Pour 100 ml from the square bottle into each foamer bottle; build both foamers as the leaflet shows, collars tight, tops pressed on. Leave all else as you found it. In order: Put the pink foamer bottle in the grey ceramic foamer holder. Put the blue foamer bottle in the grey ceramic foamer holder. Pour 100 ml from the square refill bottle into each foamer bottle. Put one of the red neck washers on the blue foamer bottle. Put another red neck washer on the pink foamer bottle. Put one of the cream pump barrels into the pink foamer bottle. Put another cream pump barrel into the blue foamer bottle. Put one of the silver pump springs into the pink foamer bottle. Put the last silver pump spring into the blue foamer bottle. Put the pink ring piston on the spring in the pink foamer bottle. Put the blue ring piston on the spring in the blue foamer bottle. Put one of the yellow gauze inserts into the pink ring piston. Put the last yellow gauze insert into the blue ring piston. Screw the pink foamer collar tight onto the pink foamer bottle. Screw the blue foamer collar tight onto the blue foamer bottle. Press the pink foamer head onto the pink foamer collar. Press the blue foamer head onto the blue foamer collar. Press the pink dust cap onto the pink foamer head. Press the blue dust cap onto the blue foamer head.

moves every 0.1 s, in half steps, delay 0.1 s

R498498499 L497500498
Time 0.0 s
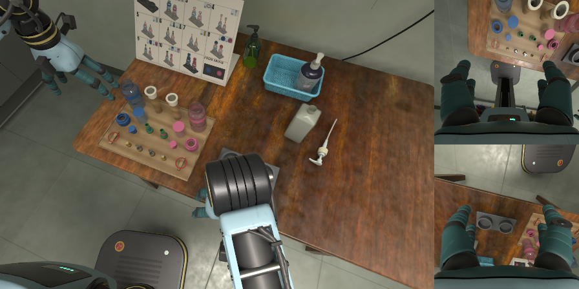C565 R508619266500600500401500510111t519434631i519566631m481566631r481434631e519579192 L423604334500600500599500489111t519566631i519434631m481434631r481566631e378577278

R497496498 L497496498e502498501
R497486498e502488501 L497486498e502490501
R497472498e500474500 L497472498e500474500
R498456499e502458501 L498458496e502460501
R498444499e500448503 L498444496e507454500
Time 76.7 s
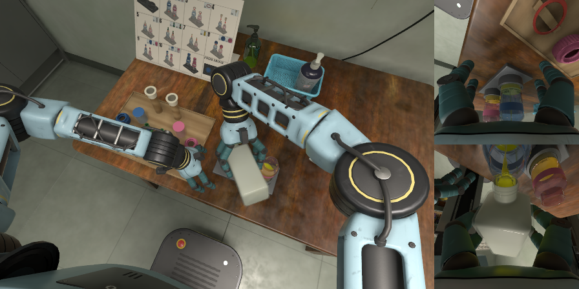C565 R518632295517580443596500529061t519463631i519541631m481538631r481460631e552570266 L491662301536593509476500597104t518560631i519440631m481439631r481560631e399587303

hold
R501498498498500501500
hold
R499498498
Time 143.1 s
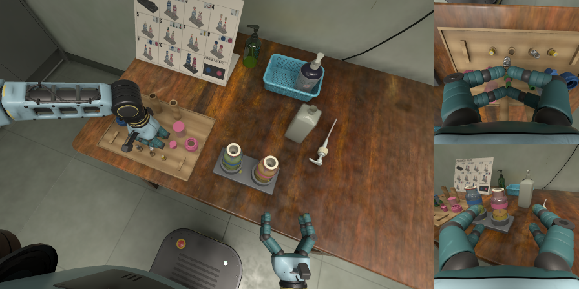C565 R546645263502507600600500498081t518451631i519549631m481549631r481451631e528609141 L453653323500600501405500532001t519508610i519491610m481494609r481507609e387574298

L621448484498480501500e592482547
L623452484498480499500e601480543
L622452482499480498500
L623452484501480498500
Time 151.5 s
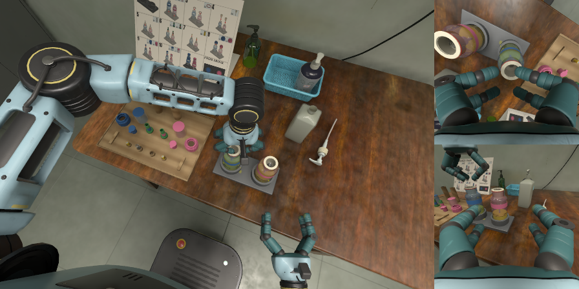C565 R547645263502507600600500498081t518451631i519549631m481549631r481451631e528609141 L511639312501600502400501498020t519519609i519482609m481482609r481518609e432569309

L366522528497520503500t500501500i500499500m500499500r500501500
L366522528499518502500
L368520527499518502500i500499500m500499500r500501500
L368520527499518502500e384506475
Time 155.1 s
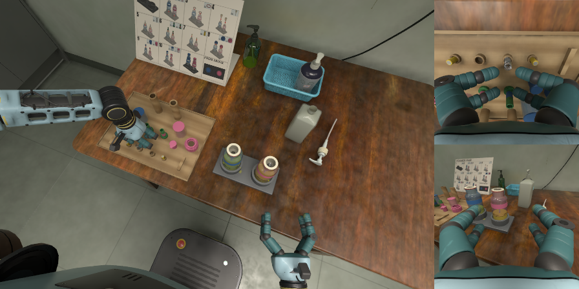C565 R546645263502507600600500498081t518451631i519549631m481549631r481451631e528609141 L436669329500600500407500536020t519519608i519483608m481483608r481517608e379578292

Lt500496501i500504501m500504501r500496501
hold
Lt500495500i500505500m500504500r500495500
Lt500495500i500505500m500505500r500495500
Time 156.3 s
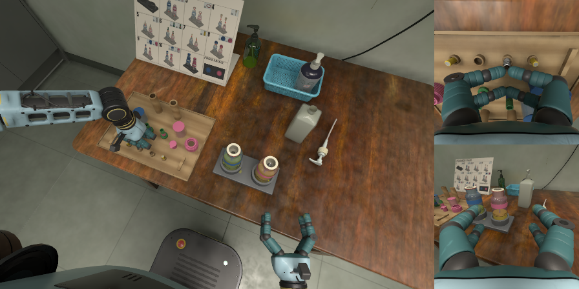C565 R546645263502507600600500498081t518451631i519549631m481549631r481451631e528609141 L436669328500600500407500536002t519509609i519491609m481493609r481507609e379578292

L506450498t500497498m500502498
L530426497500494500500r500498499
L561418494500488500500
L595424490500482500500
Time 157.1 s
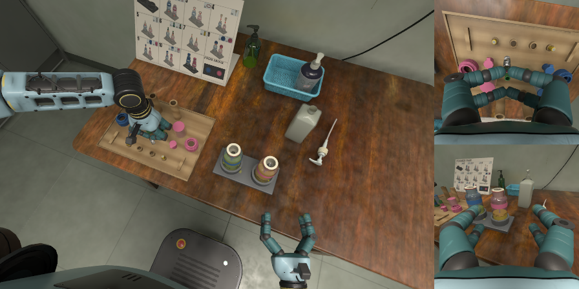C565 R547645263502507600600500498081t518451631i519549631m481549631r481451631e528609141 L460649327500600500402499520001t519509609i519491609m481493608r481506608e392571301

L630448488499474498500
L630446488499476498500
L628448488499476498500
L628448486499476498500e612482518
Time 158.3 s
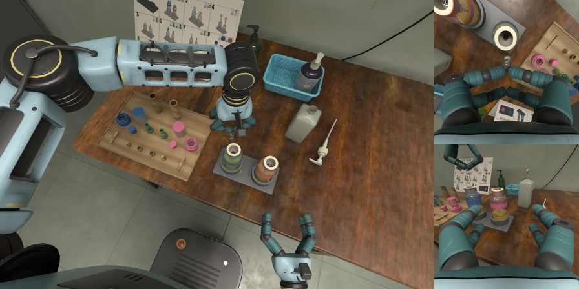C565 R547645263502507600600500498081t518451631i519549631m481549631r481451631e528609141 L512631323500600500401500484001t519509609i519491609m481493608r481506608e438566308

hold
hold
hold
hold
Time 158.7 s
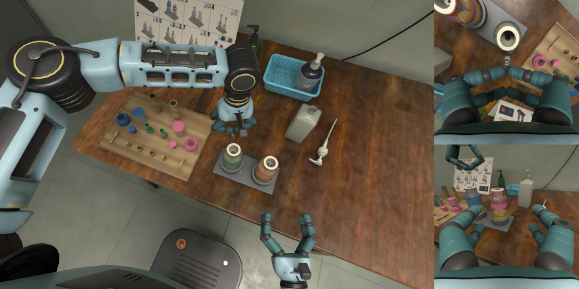C565 R547645263502507600600500498081t518451631i519549631m481549631r481451631e528609141 L512632323500600500401500484001t519509609i519491609m481493608r481506608e438566308

hold
hold
L496498499
hold
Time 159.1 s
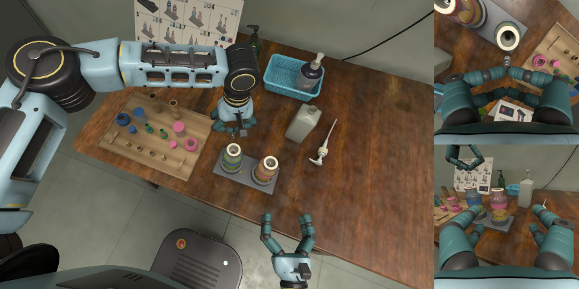C565 R547645263502507600600500498081t518451631i519549631m481549631r481451631e528609141 L512632323500600500401500484001t519509609i519491609m481493608r481506608e438566308

hold
L498500499
hold
hold
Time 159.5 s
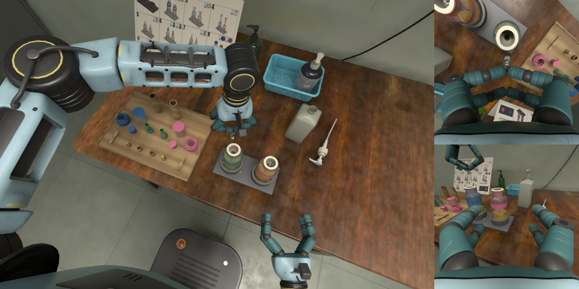C565 R547645263502507600600500498081t518451631i519549631m481549631r481451631e528609141 L512632323500600500401500484001t519509609i519491609m481493608r481506608e438567308

L500498479504500499500
L503498461507500496500
L504500451511500497500e496484499
L504506453516500497500e501482498
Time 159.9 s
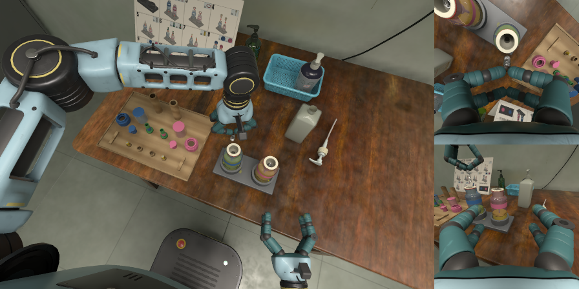C565 R547645263502507600600500498081t518451631i519549631m481549631r481451631e528609141 L512632320501600503401502484001t519509609i519491609m481493608r481506608e437565308

L504518465523502501500
L503530476530502503500
L502536485535500504500
L500536487533500505500
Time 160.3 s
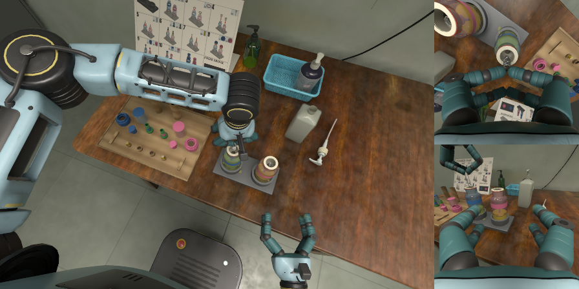C565 R547645263502507600600500498081t518451631i519549631m481549631r481451631e528609141 L513635315500599517401503485001t519509609i519491609m481493608r481506608e439563307

L498524492522500504500
L498512494
L498502499504500499500
hold
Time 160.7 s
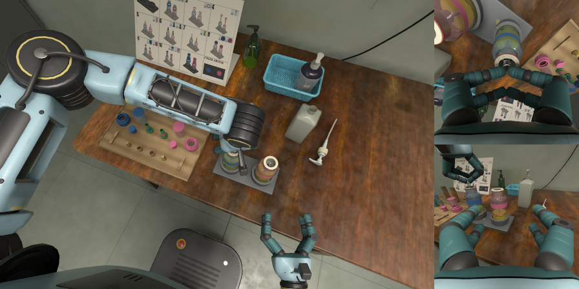C565 R547645263502507600600500498081t518451631i519549631m481549631r481451631e528609141 L513639314498596529401503485001t519509609i519491610m481493608r481506608e442563306

hold
hold
L499502498
L498506499
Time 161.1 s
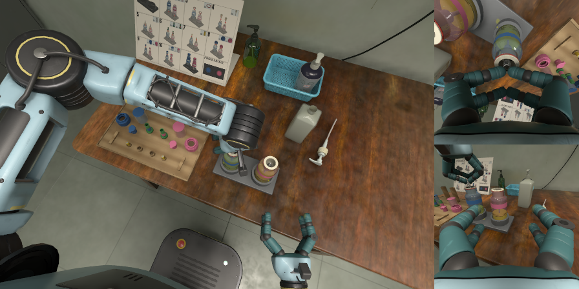C565 R547645263502507600600500498081t518451631i519549631m481549631r481451631e528609141 L513639314499596529401503485001t519509609i519491609m481493608r481506608e442563306

L497506497
L499504496
L498502494
hold
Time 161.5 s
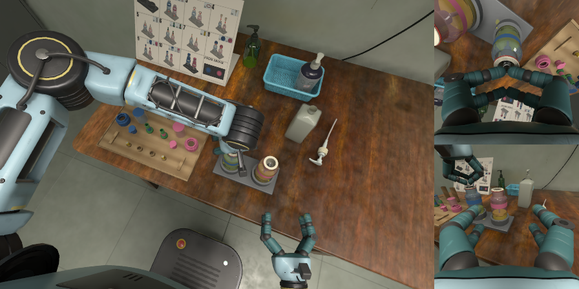C565 R547645263502507600600500498081t518451631i519549631m481549631r481451631e528609141 L513640314499596529401503485001t519509609i519491609m481493608r481506608e442564306

L499502496496500499500
L499502498492500500500
L499504502489500499500
L497504505487500498500
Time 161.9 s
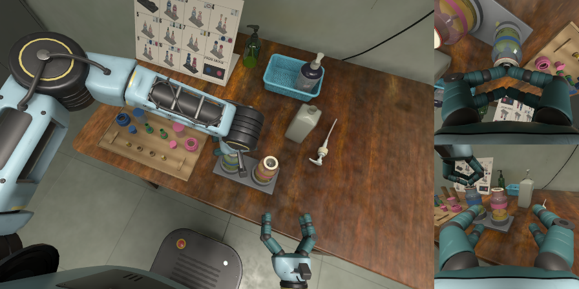C565 R547645263502507600600500498081t518451631i519549631m481549631r481451631e528609141 L513641313499596527401503485001t519509609i519491609m481493608r481506608e442564307

L497504505484500496500
L497504505482500497500t500497499i500505497
L497504505482500497500
L496504507482500497500
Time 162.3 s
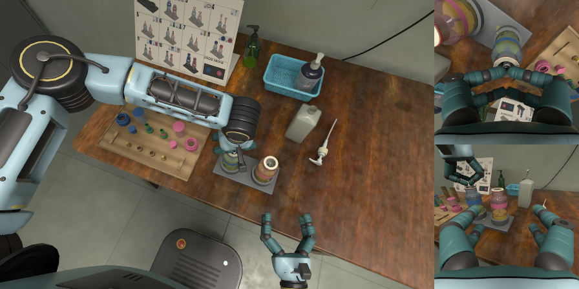C565 R547645263502507600600500498081t518451631i519549631m481549631r481451631e528609141 L513642314500598518401503485001t519509610i519491610m481493608r481506608e439567308

L496506507480500496500
L497504505482500495500
L499502502487500498500
L498502501
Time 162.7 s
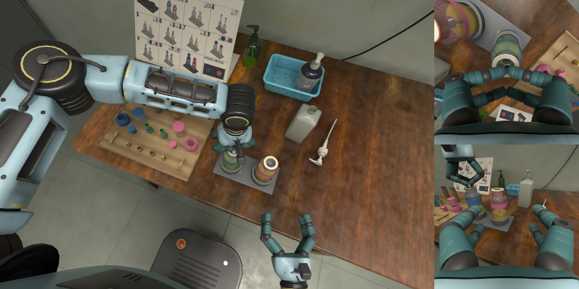C565 R547645263502507600600500498081t518451631i519549631m481549631r481451631e528609141 L513643315503600507401504485001t519509610i519491610m481493608r481506608e437570308

hold
hold
hold
Lt500498498i500504497
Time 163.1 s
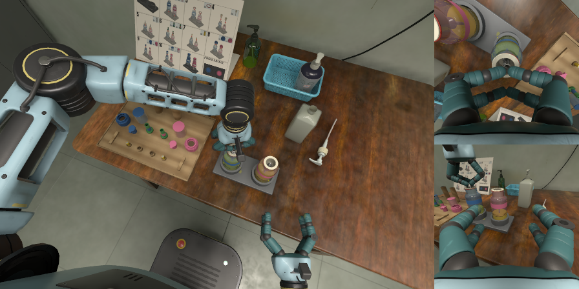C565 R547645263502507600600500498081t518451631i519549631m481549631r481451631e528609141 L513643315502600505401503485001t519509610i519491610m481493608r481506608e437570308

Lt500499500i500501500m500501500r500499500
Lt500501500i500499500m500499500r500501500
Lt500504500i500496500m500497500r500503500
Lt500506500i500494500m500495500r500506500
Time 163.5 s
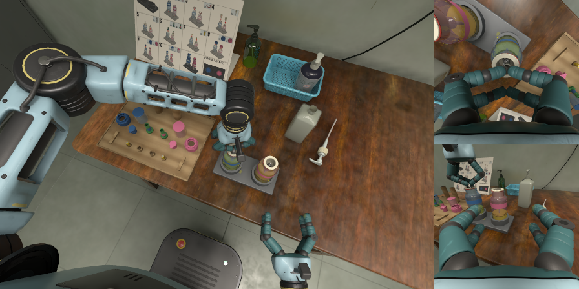C565 R547645263502507600600500498081t518451631i519549631m481549631r481451631e528609141 L513643315502600505401503485002t519510610i519491610m481492609r481507609e437570308

Lt500507499i500492499m500492500r500509500
Lr500508500
Lm500495500
Li500499500
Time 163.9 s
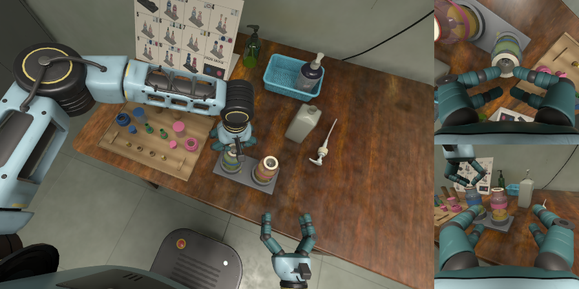C565 R547645263502507600600500498081t518451631i519549631m481549631r481451631e528609141 L513643315502600505401503485017t519517609i519483609m481485609r481515609e437570308

hold
L498496499
L498480499r500501501e498482499
L498462499
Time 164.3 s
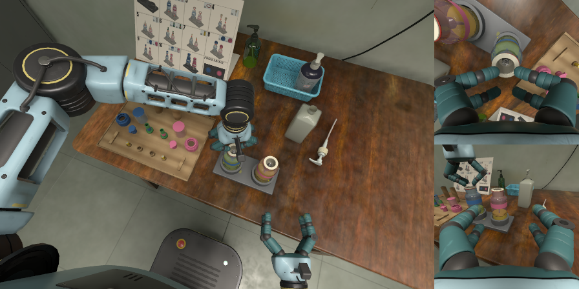C565 R547645263502507600600500498081t518451631i519549631m481549631r481451631e528609141 L513643315502600505401503485018t519517609i519483609m481483609r481517609e437569308

L499452498
L499454498
L499470498
L498484501
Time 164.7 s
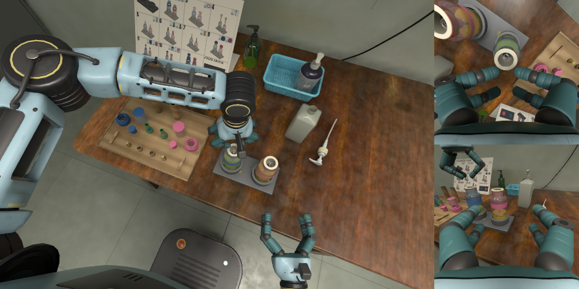C565 R547645263502507600600500498081t518451631i519549631m481549631r481451631e528609141 L513635315503600505401503485018t519517609i519483609m481483609r481517609e437565308

hold
hold
hold
Lm500499501
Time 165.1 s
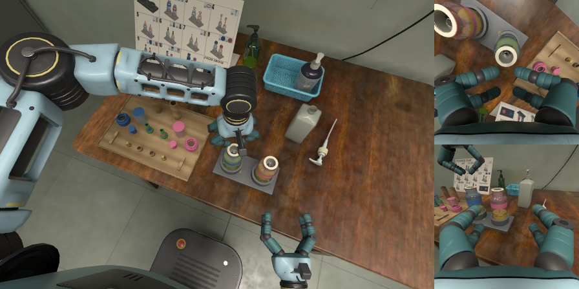C565 R547645263502507600600500498081t518451631i519549631m481549631r481451631e528609141 L513634315503600505401503485018t519517609i519483609m481483609r481517609e437565308

Lt500505507i500495507m500494508r500505507
Lt500519518i500480519m500479519r500520518
Lt500536521i500462521m500462521r500538521
Lt500540514i500461515m500462515r500539515
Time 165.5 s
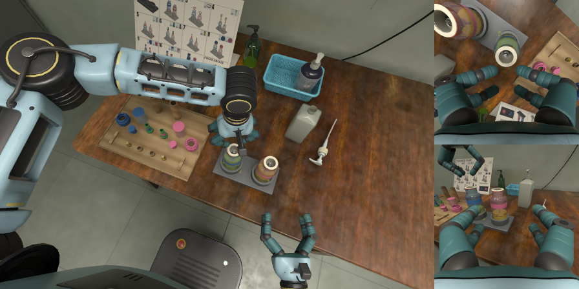C565 R547645263502507600600500498081t518451631i519549631m481549631r481451631e528609141 L513634315502600505401503485041t519529623i519472621m481472621r481528621e437565308

Li500468505m500469505r500532505
Lr500517500
Lt500505499
hold
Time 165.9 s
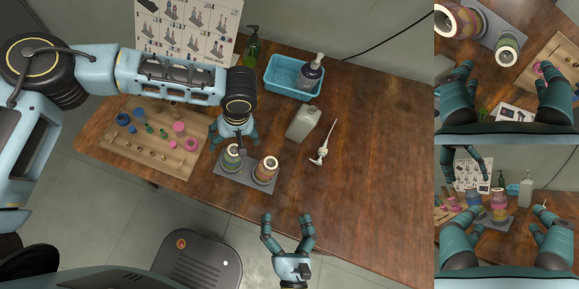C565 R547645263502507600600500498081t518451631i519549631m481549631r481451631e528609141 L513634315502600505401503485111t519564632i519435631m481436631r481565631e437565308

L496498499t500496499i500507500m500507500r500494500
L484488503500504500500t500488500i500513500m500513500r500488500
L465482509500508500500t500488500i500512500m500512500r500488500
L432492518498516501500t500488500i500511500m500511500r500489500
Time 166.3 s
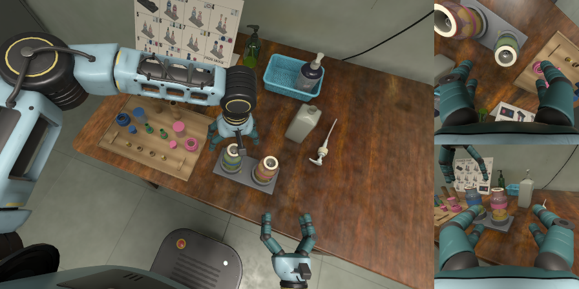C565 R547645263502507600600500498081t518451631i519549631m481549631r481451631e528609141 L512633316503600505401503486098t519557631i519443631m481443631r481558631e434564308

L402510528499522502500t500489500i500512500m500512500r500489500
L381524534497528503500t500489500i500512500m500512500r500489500e396506502
L373532536497530503500t500489500i500511500m500512500r500489500
L371534537497532503500t500489500i500511500m500512500r500489500
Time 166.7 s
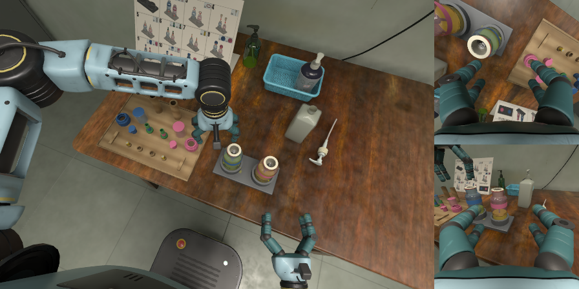C565 R547645263502507600600500498081t518451631i519549631m481549631r481451631e528609141 L493636321503600503400503501068t519541631i519457631m481458631r481544631e418565309

L371534537497532503500t500488500i500512500m500512500r500489500
L371532537497532505500t500488500i500512500m500512500r500489500
L371532537497530505500t500488500i500512500m500512500r500488500e405512468
L375536536497530505500t500494500i500510500m500505500r500488500e417512467
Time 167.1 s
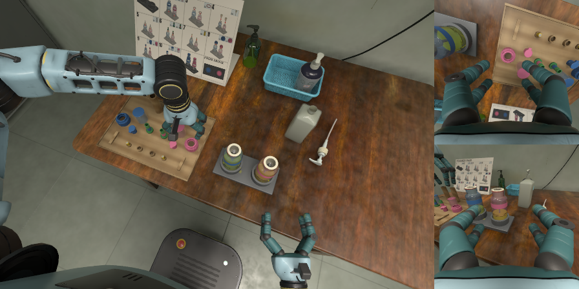C565 R547645263502507600600500498081t518451631i519549631m481549631r481451631e528609141 L474641327502600502402502518043t519529631i519469631m481470631r481533631e399569304

L383540534499530502500t500496500i500506500m500506500r500494500e427512466
L406552527499524502500i500502499m500502499r500498499
L434562518499516502500t500495498i500506498m500508498r500494498
L465564509t500499500i500502500m500502500r500498500
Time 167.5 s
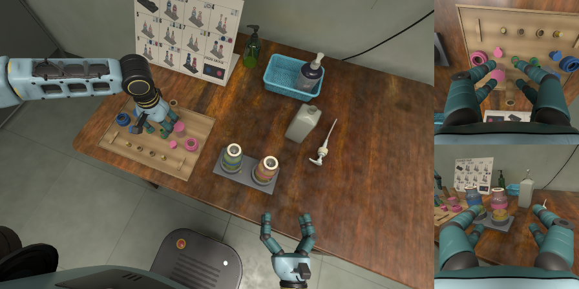C565 R546645263502507600600500498081t518451631i519549631m481549631r481451631e528609141 L455649332501600500406501534030t519523631i519476631m481476631r481525631e389571299

L484558503
L496538499
Lt500501500
L499504498
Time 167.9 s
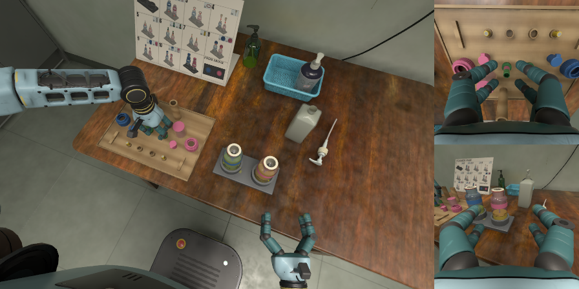C565 R547645263502507600600500498081t518451631i519549631m481549631r481451631e528609141 L452658333500600499407500536028t519522631i519478631m481478631r481523631e389574300

hold
hold
hold
hold
